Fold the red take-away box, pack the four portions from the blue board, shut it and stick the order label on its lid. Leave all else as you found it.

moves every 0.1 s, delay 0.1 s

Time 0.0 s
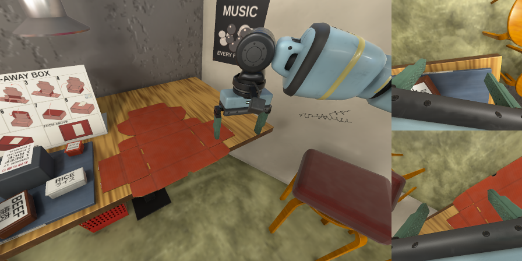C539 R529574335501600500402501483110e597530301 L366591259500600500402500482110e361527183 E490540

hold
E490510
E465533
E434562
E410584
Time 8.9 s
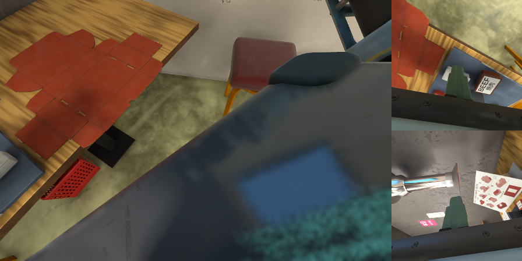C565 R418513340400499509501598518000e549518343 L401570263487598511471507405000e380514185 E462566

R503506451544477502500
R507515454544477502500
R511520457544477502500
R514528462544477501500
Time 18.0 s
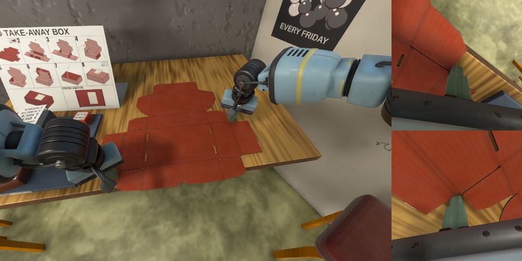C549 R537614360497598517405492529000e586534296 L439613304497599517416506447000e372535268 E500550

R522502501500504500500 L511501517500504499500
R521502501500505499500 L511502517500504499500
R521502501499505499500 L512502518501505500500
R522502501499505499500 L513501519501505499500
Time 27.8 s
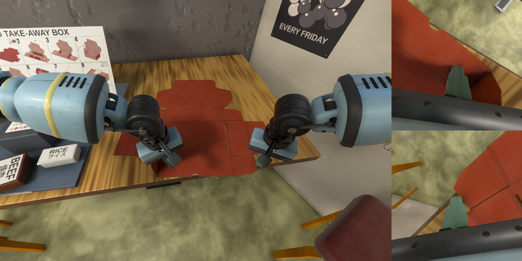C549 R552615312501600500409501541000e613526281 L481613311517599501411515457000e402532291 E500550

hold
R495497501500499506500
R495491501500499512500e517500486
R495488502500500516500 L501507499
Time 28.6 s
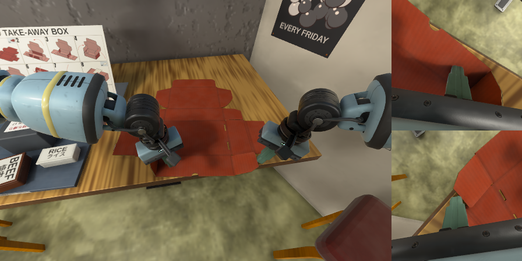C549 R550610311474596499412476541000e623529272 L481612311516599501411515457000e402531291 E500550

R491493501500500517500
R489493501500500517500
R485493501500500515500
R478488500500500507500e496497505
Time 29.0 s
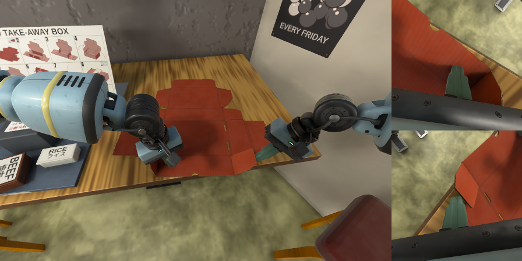C549 R546607311451587499420456541000e630534266 L481612311517599501411515457000e402531291 E500550

R470484499500500499500e483485519
R464487499e478485524
R463494499500500499500e477491524
R464503499e476496523
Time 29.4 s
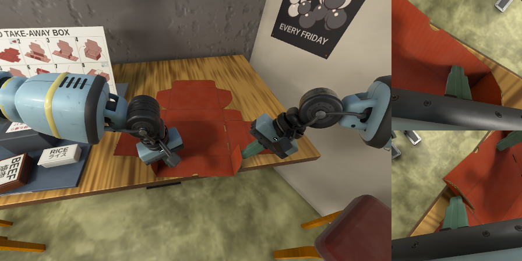C549 R533602311450587499421455541000e624532272 L481613311517599501411516457000e403532291 E500550

R466512500
R471522500
R478527500
R488519500
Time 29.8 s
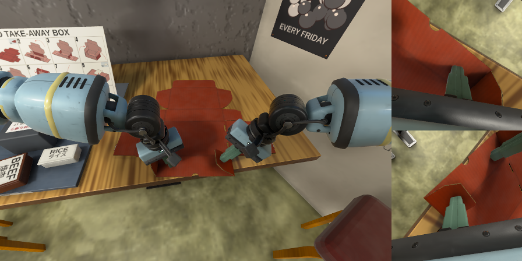C549 R520609311450587499421455541000e614532281 L481613311517599501411516457000e402532291 E500550

R498505501
R508488501
R517477501
R525477501e521488482
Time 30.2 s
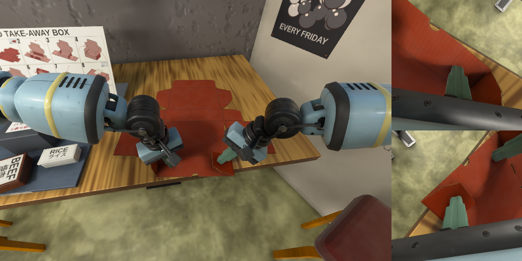C549 R520608311450587499421455541000e613534283 L481613311517599501411516457000e402532291 E500550

R530483501 L501505501
R534492501 L500490513
R533498505 L498476528
R521502522 L492476541
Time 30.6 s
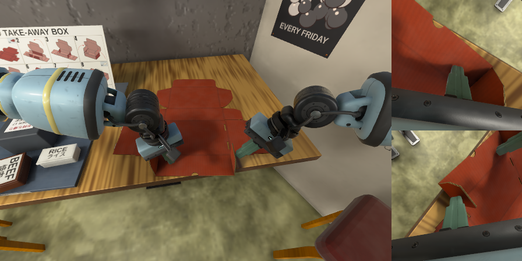C549 R533601311450586499421454541000e622531273 L481609315517599500411515457000e402531291 E500550

R506504541e486504515 L484485547
R494507549 L473494546
R486508548 L465498541
R477508543 L460500537
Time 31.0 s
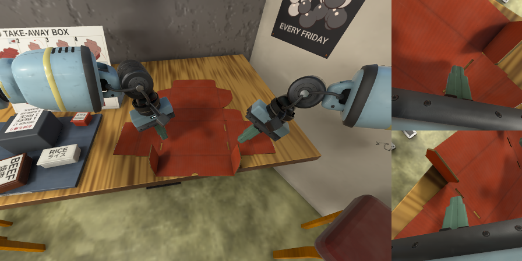C549 R535604328450586499421455541000e619534277 L472604334517599500411516457000e402531291 E500550

R470505540 L459499537500500501500e495504498
R470506539502501498500 L461500539500500504500e506501503
R474506536503501496500 L465500543500499508500
R483506530506502493500 L471500544500499511500
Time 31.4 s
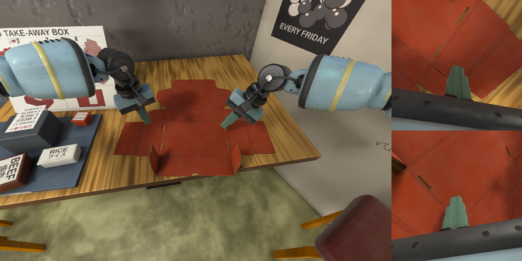C549 R523607346452587500420456540000e603538289 L455604351514599500411512457000e400533290 E500550

R491506524508503490500 L475500542500500511500
R495504523510503488500 L483499530501500509500
R496505524510503487500e472485508 L492500513
R495505525510503486500e468487508
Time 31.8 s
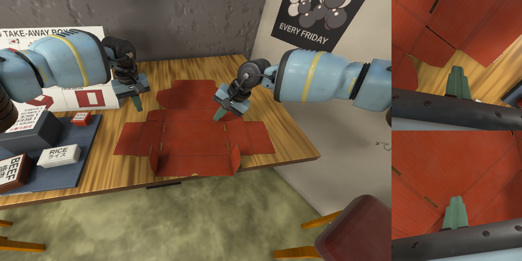C549 R519609356466593512415464538000e589536295 L445604365500600499410500456000e414536296 E500550

R495505526511503486500
R497508519508502490500
R499510509
R501513501501501499500
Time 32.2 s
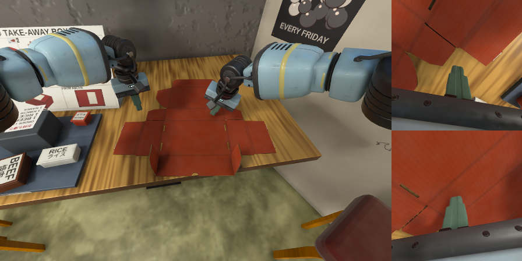C549 R518611366482595525411474537000e577532298 L445604366500600500410500456000e415536296 E500550

R501514500
R500510500
R500508500
hold
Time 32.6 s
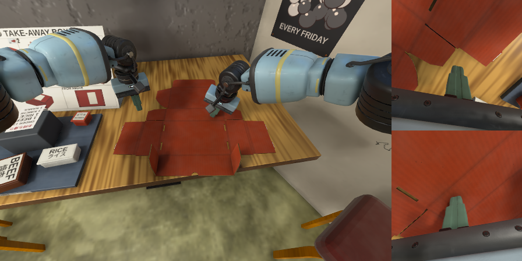C549 R518614366482595526411473537000e576534298 L445604366500600500410500456000e414536296 E500550

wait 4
L500501501
hold
hold
L500516503
L500530505
L501529504
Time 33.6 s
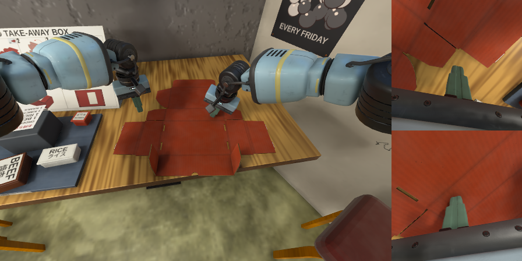C549 R518614366482595526411473537000e575534298 L445608366500600500410500456000e415537297 E500550

L501516502
L504507501
L507503501
L509502501
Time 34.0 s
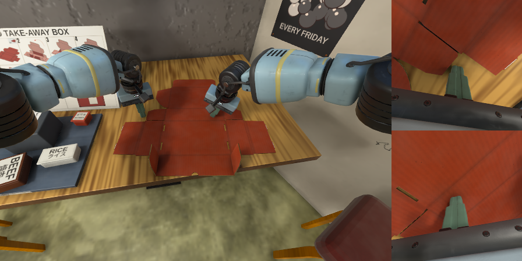C549 R518614366482595526411473538000e576534298 L446614367500600500410500456000e418542297 E500550

L509502501
hold
hold
hold
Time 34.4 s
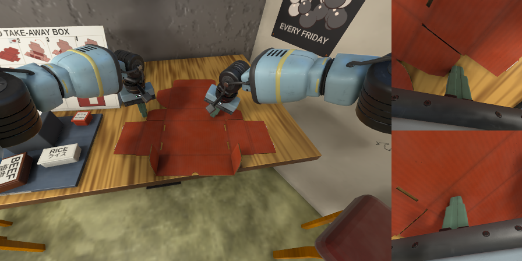C549 R518614366483595526411474538000e576534298 L447614367499600500410499456000e420542298 E500550

L506497501500501494500
L506493501500501489500
L506491501500500485500
L507491500500500483500
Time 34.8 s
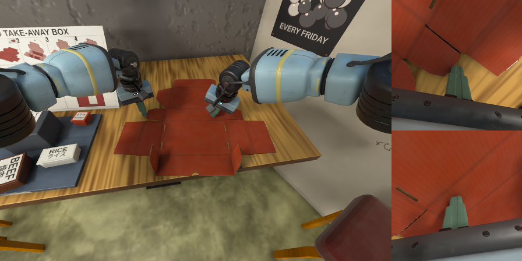C549 R518614366483595526411474538000e576534298 L447612367508600500410507457000e417542297 E500550

L508492500500500482500
L509493500500500482500
L510493500500501482500
R498508499 L512494500500501482500
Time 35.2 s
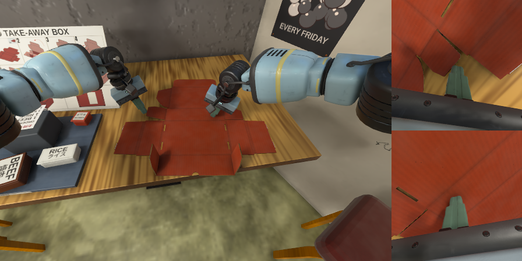C549 R518614366483595526411474538000e576534298 L449608367532595501415529456000e409544295 E500550

L515494500500500482500
R498508499 L519494500499500484500
L524490501500500493500e505497502
L531486501500500501500
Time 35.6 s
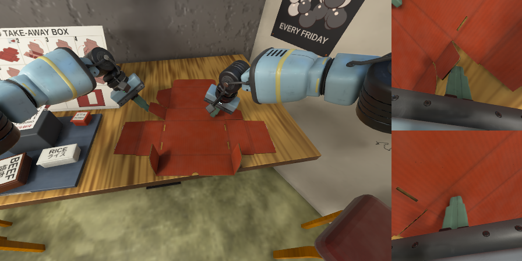C549 R518614366483595526411473537000e576534298 L454605367552585501423547456000e406548293 E500550

L536486501
L536493500
L536503501
L534512502
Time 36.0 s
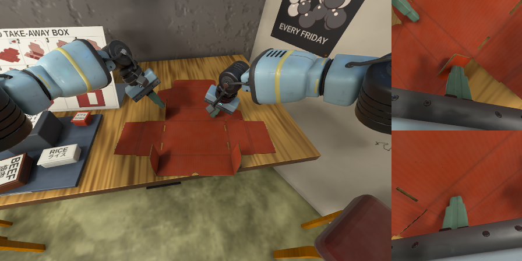C549 R518614366483595526411473538000e575535298 L470601367550587501422545456000e412545296 E500550

L529523501
L522528501500500500500
L512520501
L503505501
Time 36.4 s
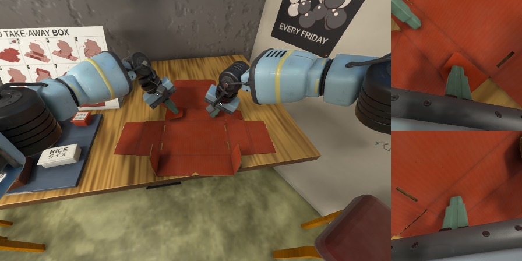C549 R518614366483595526411473538000e575535298 L481610367550587500422545456000e422550298 E500550

L492488501
L483478501
L475477501
R499505497 L470483500
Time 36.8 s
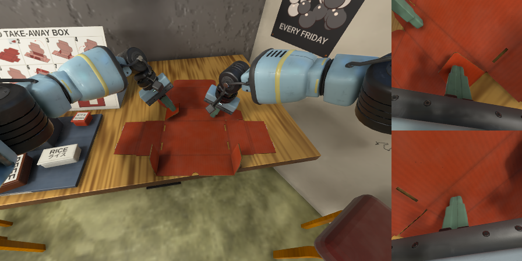C549 R518614366483595526411473538000e575535298 L477604367550587501422545457000e420548297 E500550

R500492488 L466491500
R502478478 L467499497e478495495
R506476471 L479502483
R510485466500499500500 L492502468
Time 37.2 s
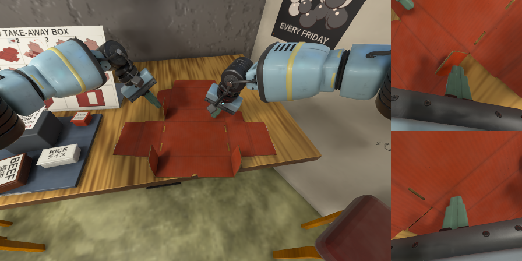C549 R519608360483595526411474538000e579529297 L463601366550587501422545456000e410544294 E500550

R518493469e528482488 L504505462
R532496479e532487486 L517509464
R543498491e535492484 L530510474500500501500
R548500501 L538510492501500502500
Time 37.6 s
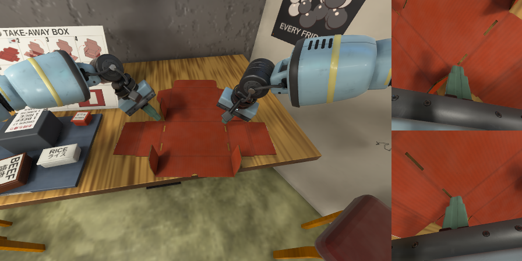C549 R529605349483595526411474537000e592521292 L467603351550587501422545456000e396543288 E500550

R544501512496500497500 L535508508503500504500
R535503523490501493500 L520507516506498508500
R525501530487500491500 L507504519508498511500
R518500528488500491500 L502503518508498511500
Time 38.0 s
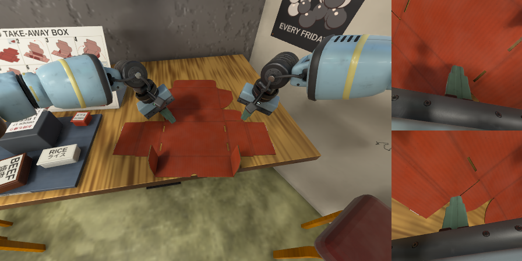C549 R546606355488598517410483540000e599524289 L479607354542591507419541458000e405542293 E500550

R515501524490500493500 L502504515506498509500
R513501523491500494500 L501503515506498508500
R510501517493500495500 L501503518507498509500
R504500508 L502504523509498512500
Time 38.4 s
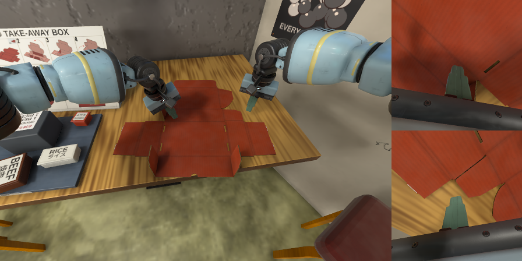C549 R552605366498600501409498541000e585531296 L480608361528594517415533459000e413539295 E500550

L503506519508498511500
L502509509
L500513502
L499514500
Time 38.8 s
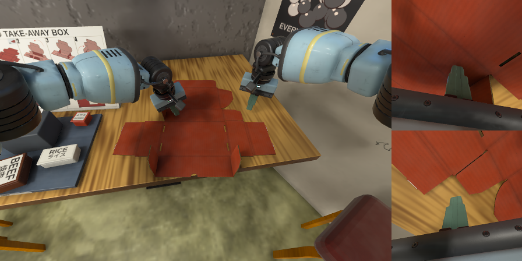C549 R553605367499600500409500541000e581533297 L480612367517595526412526460000e421539298 E500550

L500510500
L500509500
hold
L500509500
hold
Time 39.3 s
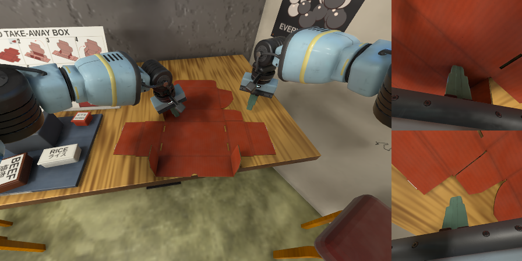C549 R553605367500600500409500541000e581533297 L481613368517595526413527460000e422540298 E500550

R500509500 L500509500500500501500
R500524499500501500500
R501530498
R500522500
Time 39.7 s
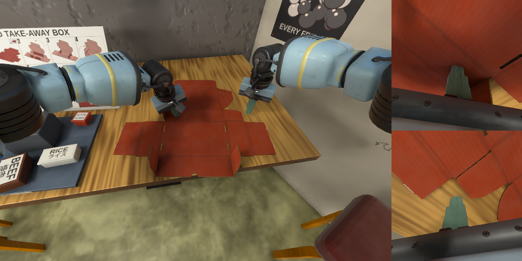C549 R553612366500600500409500541000e581535297 L481613368517595526412526460000e422540298 E500550

R497512501
R494505501
R491504501
R488504501499500500500
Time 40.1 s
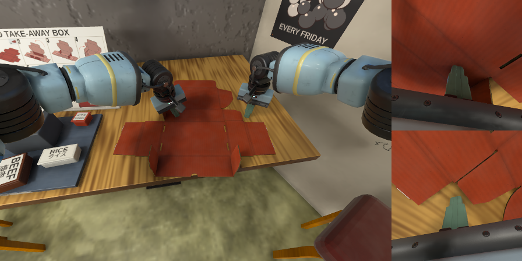C549 R553615366500600501409500542000e580538298 L480613368516595527412526460000e422540298 E500550

R489504500
hold
R495504500500500502500
hold
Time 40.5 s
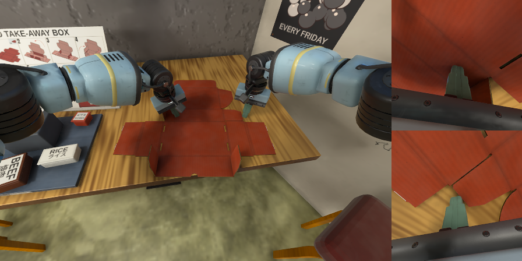C549 R551615366501600500409501542000e578539298 L480613368516595526412526460000e422540298 E500550

hold
R495498501500500505500
R495492501500500510500
R495489502500500514500
